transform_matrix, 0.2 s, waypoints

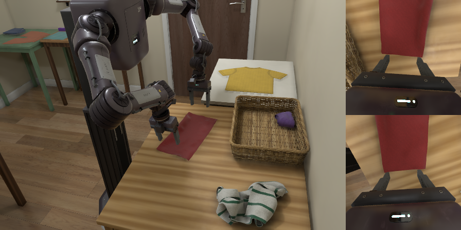R 265 -116 80, 10 12 -99, 98 -19 8, 77. L 330 198 81, 5 -16 -99, -98 19 -8, 76. Base. Camera 620 -1000 820, -29 79 -54, 95 30 -8
right matrix: 0.182 0.978 0.103 0.265 0.973 -0.194 0.124 -0.116 0.141 0.078 -0.987 0.080; gripper: 0.077
left matrix: -0.201 -0.978 0.053 0.330 -0.969 0.190 -0.157 0.198 0.143 -0.083 -0.986 0.081; gripper: 0.076
base: 0.000 0.000 0.000

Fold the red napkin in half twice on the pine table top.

right matrix: 0.192 0.981 0.037 0.287 0.971 -0.195 0.137 -0.122 0.141 0.010 -0.990 0.090; gripper: 0.082
left matrix: -0.191 -0.981 -0.013 0.352 -0.971 0.191 -0.144 0.195 0.144 -0.015 -0.989 0.091; gripper: 0.082
